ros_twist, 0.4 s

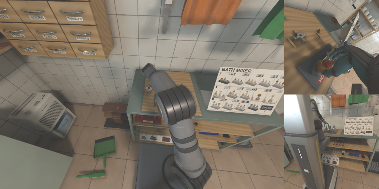R 491 69 875, 1 0 -100, 16 -99 0, 47, tips 13 9 105, 18 69 105, 3 69 106. Base. Camera 16 166 1405, 63 6 -77, 9 -100 0

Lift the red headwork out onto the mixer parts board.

twist: {linear: {x: -0.005, y: 0.000, z: -0.020}, angular: {x: 0.01, y: 0.00, z: -2.00}}
gripper: {position: 0.047}
thumb: {thumb_x: 0.000, thumb_y: 0.000, thumb_z: 0.000}
index: {index_x: 0.000, index_y: 0.000, index_z: 0.000}
middle: {middle_x: 0.000, middle_y: 0.000, middle_z: 0.000}
cmd_vel: {linear: {x: 0.000, y: 0.000}, angular: {z: 0.000}}
